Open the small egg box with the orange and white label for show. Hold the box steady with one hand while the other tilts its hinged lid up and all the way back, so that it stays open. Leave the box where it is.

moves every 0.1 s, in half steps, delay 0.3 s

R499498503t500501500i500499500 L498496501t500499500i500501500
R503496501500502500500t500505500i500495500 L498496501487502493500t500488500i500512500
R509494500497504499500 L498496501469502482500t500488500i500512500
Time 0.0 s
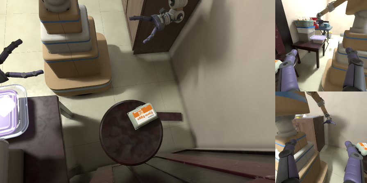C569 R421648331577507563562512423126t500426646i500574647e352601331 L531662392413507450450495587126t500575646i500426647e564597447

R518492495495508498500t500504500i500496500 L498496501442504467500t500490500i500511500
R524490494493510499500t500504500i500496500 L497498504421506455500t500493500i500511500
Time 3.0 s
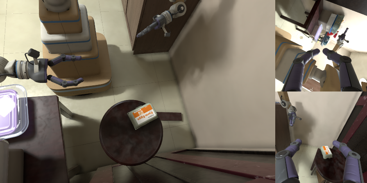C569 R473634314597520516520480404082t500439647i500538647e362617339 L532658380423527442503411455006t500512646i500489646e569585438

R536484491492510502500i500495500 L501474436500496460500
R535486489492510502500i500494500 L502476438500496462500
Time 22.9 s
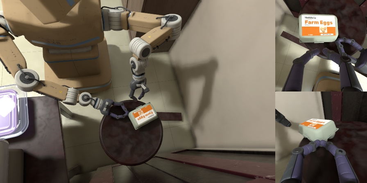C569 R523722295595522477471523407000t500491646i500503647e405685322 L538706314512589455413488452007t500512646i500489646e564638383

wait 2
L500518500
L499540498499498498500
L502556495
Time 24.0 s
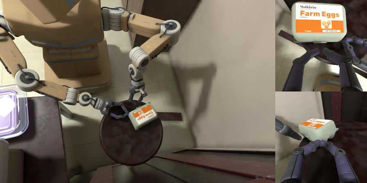C569 R523722295595522476471523407000t500491646i500503647e405685322 L538720312513589456414488451007t500512646i500489646e565645379

L503494489
L501486493
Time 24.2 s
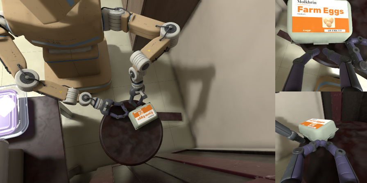C569 R523722295595522476471523407000t500491646i500503647e405685322 L539723311513589456414488451007t500512646i500489646e566648378

L501480497
L500478500
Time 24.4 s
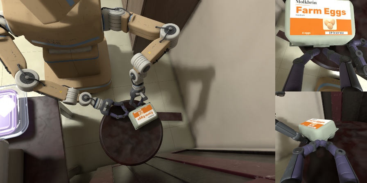C569 R523722295595522476471523407000t500491646i500503647e405685322 L540725309513589455414488451007t500512646i500489646e566649378

L500474500
L500472496e496484500
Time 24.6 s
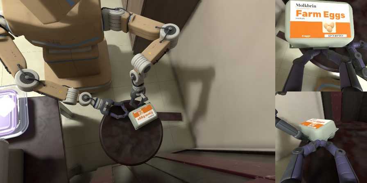C569 R523722295595522476471523407000t500491646i500503647e405685322 L541725308513589455414488451007t500512646i500489646e565648377

R498498501i500494497 L501472493
Rt500507497i500493496 L502480495
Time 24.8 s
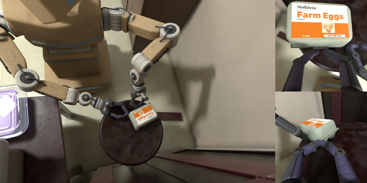C569 R523722295595522476471523407000t500493645i500501646e405685322 L541722308513589455414488451007t500512646i500489646e565648378

Rt500508497i500491495
Rt500509496i500489494
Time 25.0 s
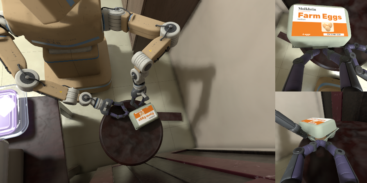C569 R523722295595522477471523407000t500492646i500501646e405685322 L541721308513588455414488451007t500512646i500489646e565646378

Rt500510495i500488493
Rt500511495i500486493
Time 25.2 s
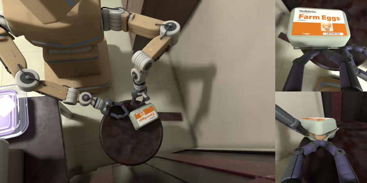C569 R523722296595522477472523407000t500492646i500502646e405685322 L541718307513588455414488451007t500512646i500489646e565645378

Rt500512495i500485492
Rt500506498i500493497 L501490497
Rt500503498i500497498 L504478491
Rt500503498 L507464483
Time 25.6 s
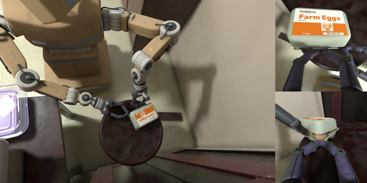C569 R523722296595522477472523407000t500492646i500503646e405685322 L541718307513588455414488451007t500512646i500489646e565645378

Rt500503498i500497498 L510454479497500499500
Ri500498499 L514448475496500497500
